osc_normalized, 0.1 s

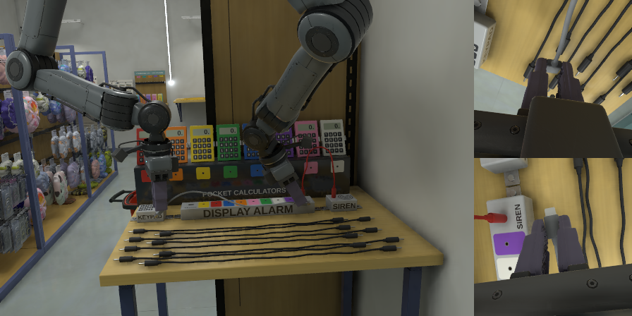R 429 -93 859, 47 -18 -86, -55 -83 -13, 16. L 123 75 880, -1 4 -100, -34 -94 -3, 16. Base. Camera -306 -734 1185, 62 75 -22, 76 -65 -4

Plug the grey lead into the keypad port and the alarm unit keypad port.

[-0.030, 0.014, 0.041, 0.087, 0.020, -0.074, 0.99, -0.007, 0.032, 0.029, -0.029, -0.090, 0.049, 1.00, 0.000, 0.000, 0.000]
